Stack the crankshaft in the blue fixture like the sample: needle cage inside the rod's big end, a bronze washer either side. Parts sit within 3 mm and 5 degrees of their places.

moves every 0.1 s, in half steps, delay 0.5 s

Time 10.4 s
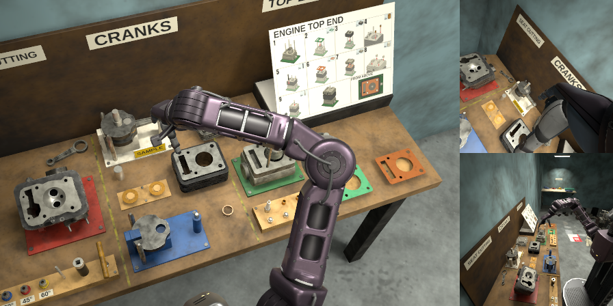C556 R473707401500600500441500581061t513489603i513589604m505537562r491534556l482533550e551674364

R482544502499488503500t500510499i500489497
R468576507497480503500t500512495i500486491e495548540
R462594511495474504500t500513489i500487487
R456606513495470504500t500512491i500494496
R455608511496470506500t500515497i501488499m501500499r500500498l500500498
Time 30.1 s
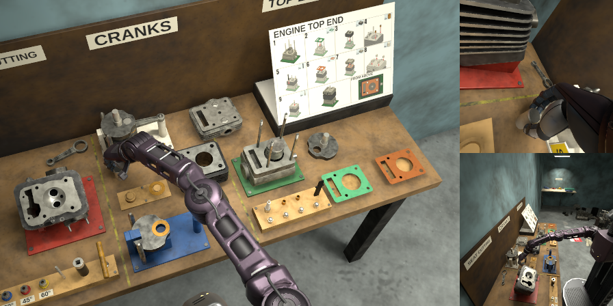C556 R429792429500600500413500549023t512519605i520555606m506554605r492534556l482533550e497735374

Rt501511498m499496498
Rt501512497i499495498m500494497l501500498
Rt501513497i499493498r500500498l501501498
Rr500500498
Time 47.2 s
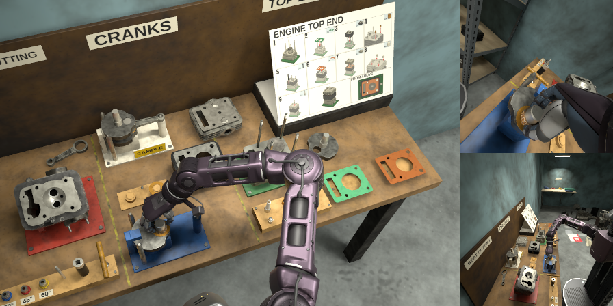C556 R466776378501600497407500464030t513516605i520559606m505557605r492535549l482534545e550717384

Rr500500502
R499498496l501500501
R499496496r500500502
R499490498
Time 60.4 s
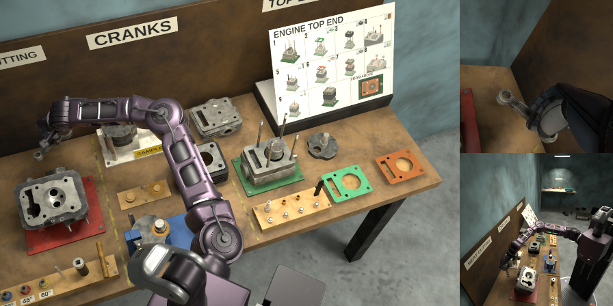C556 R388764435500600499418500557015t512527604i520553605m505555605r492535547l482535543e474710413

R512482449498456501500
R512486449497456499500
R515490451497456499500
R517492450497456499500
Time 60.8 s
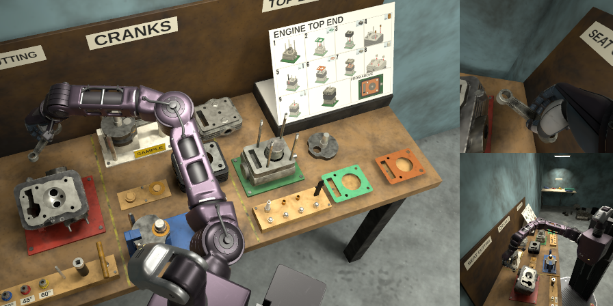C556 R388749426500600497405501532015t512527604i520553605m505555604r491535547l482535542e478706414

R519498451498456501500
R519500451498456501500e505506502
R520504453497456499500
R522504452497458499500
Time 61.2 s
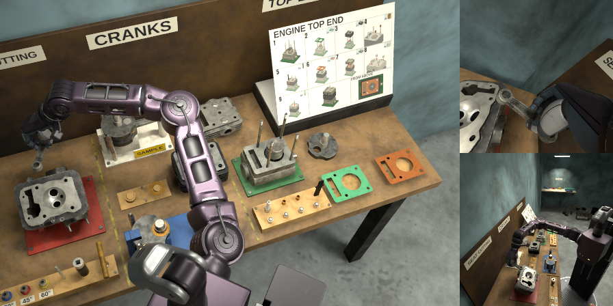C556 R391745416501600495400501500015t512527604i520553605m505555604r491535547l482535542e480707415

R524508452497456499500
R526510453497456499500
R527514455499456498500
R529516454499456498500
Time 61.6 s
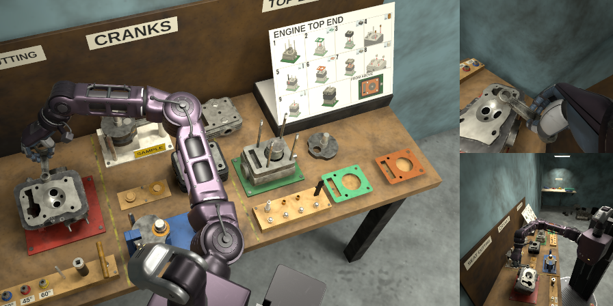C556 R394745408502600495403500475015t512527604i520553605m505555604r491535547l482535542e481709416

R531516454499456498500
R531518454497458499500e494506500
R529520456497460499500
R527520463499464498500t504519493i498488496m500492496r500501500
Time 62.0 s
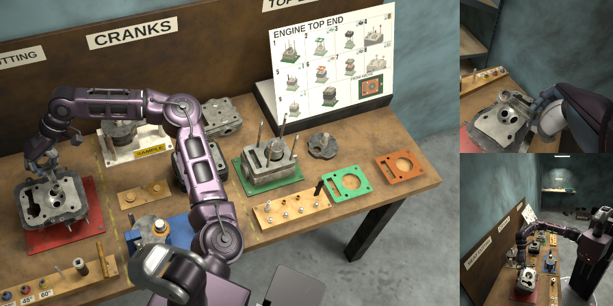C556 R399747398505600494416501445015t512527604i520553605m505555604r491535547l482535542e480712416

R522514471499472498500
R515508482499484498500
hold
R502500495500498500500
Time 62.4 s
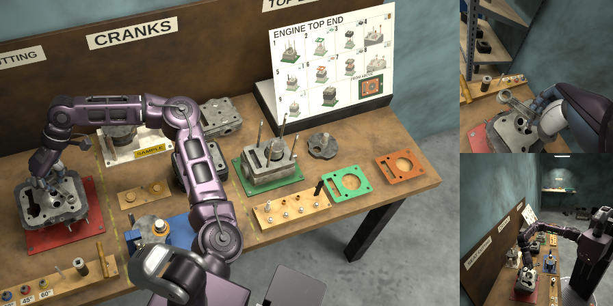C556 R404751390507600495435501424015t512527604i520553605m505555604r491535547l482535542e480713416

hold
hold
hold
R501492497
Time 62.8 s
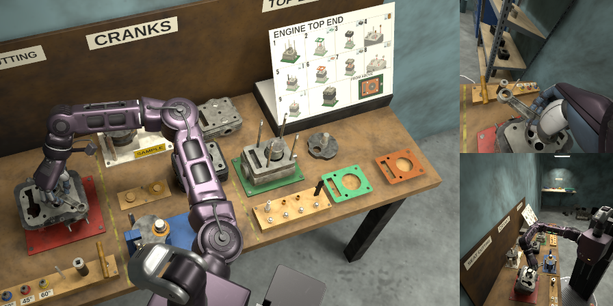C556 R408754386509600496448501415015t514527604i520553605m505555604r491536547l482535542e479715416

R501480497t501519493m500493498e500482500
R501462497e500464500
R501448497e500452500
R501442497e500450500
R501442497e500450500
R501446497e500450500
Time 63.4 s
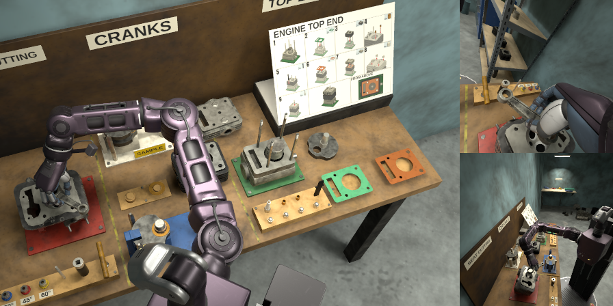C556 R408754386509600496449501414015t514527604i520553605m505555604r491536547l482535542e479714416

R501452497e500452500
R501464497e501458502
hold
hold
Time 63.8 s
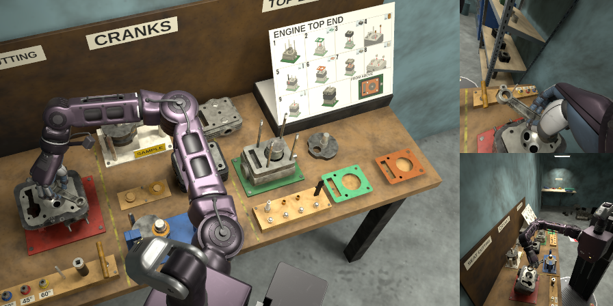C556 R408744386508600496448501414015t513527604i520553605m506555604r491536547l482535542e479705416

hold
hold
hold
hold
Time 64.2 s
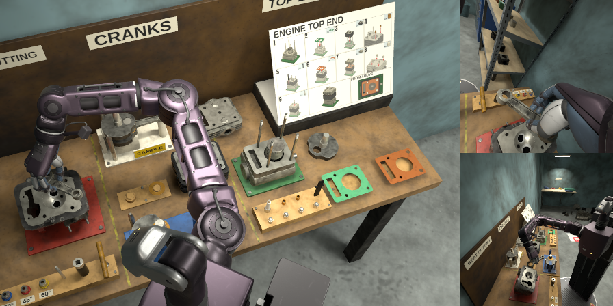C556 R408736386509600496449501414015t513527604i520553605m506555604r491536547l482535542e479697416

B497498500
B490491500
B481481500
B471471499
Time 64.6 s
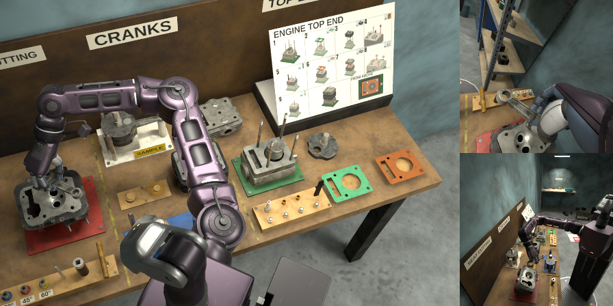C556 R408736386509600496449501414015t513527604i520553605m506555604r491536547l482535542e479697416

Rt503518493m499492496 B464464499
B457458499
B454455499
B453454499
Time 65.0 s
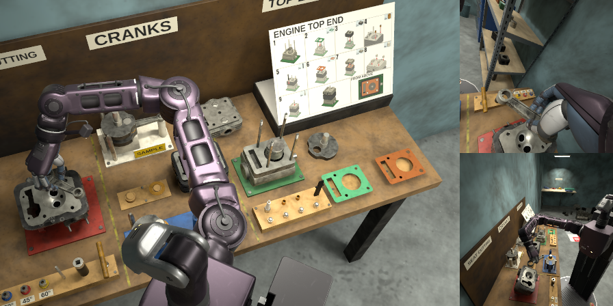C556 R410737386509600496449501414015t512527604i520553605m506555604r491536547l482535542e481697417

R498498494 B454454499
B457458500
B463464499
B470470499
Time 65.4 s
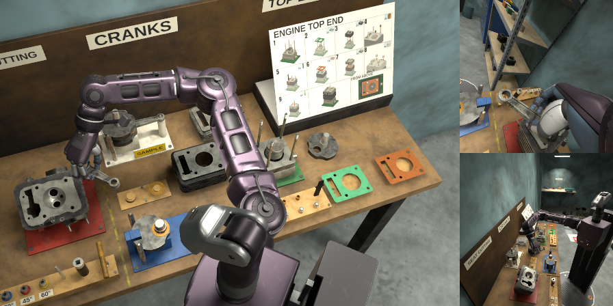C556 R435736396508600496448501414015t513526604i520553605m505555604r491536547l482535542e506697426

B479479499
B488488500
hold
hold
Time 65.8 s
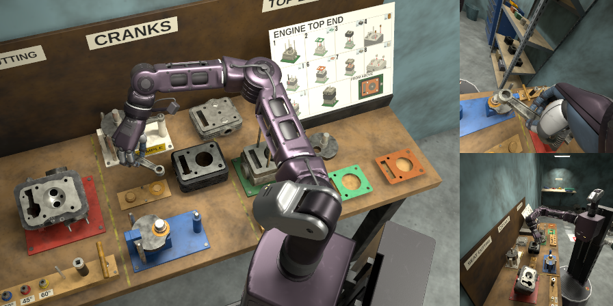C556 R459736405508600496448501415015t513526604i520553605m505555604r491536547l482535542e530697435

hold
hold
hold
hold
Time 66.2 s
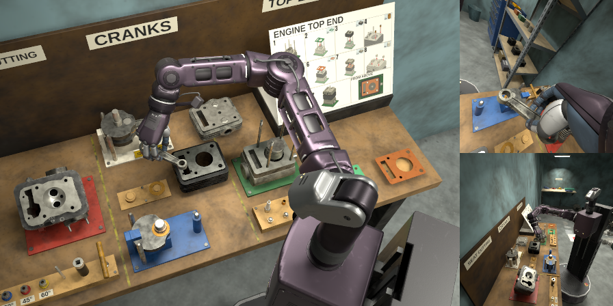C556 R467736408508600496448501415015t513526604i520553605m505555604r491536547l482535542e538697438

hold
hold
R504506488500492500500
R507514478500482500500
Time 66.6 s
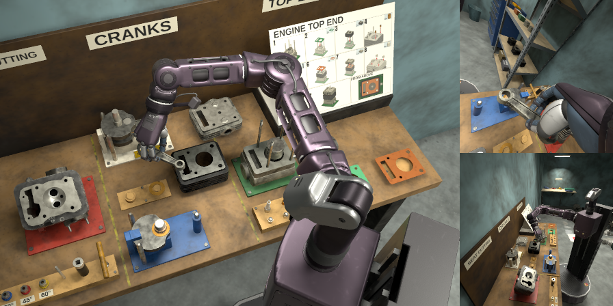C556 R466736408509600496448501415015t513526604i520553605m505555604r491536547l482535542e537697438

R511526464499472498500
R513534457499464498500
R515538451499458498500e471514491
R515540451499458498500e468502488
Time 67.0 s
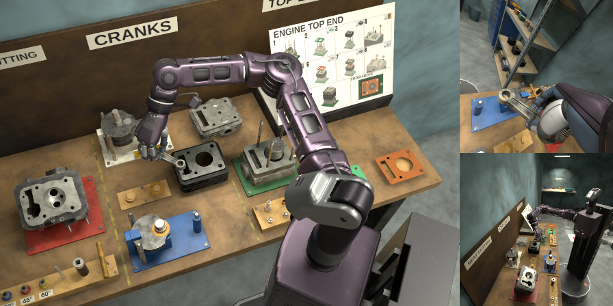C556 R466736408509600496448501415015t513526604i520553605m505555604r491536547l482535542e538697438

R516540448501456497500e465494485
R517538450501458497500e464490483
R517538450499458498500e462498481
R517540450499458498500e461498480
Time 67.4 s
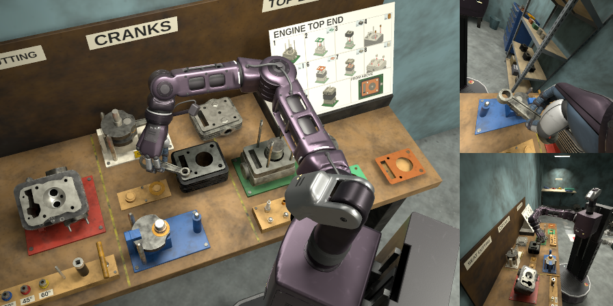C556 R468742402510599497465501406015t513526604i520553605m505555604r491536547l482535542e535699437

R517540450499456498500e458500476
R515540451501458497500t501518494m500493498e457502475
R513542457501464497500e460508476
R511542464502472499500e468508479
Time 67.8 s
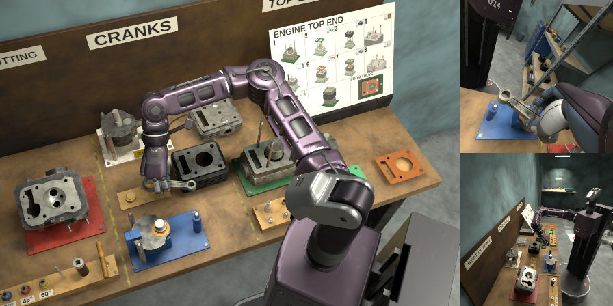C556 R471751392512599501496501400015t513526604i520553605m505555604r491536547l482535542e527699434

R507538478500482500500e478508486
R505532490e489510493
R501520497e497510499
R501510497e500504500
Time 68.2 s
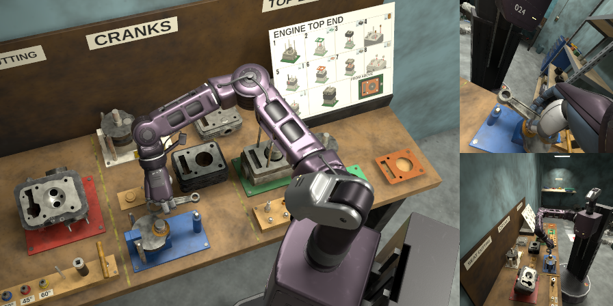C556 R474759383513599504523501403015t512526604i520553605m506555604r491536547l482535542e518700429

hold
R501498497t503519493m499493497
hold
hold
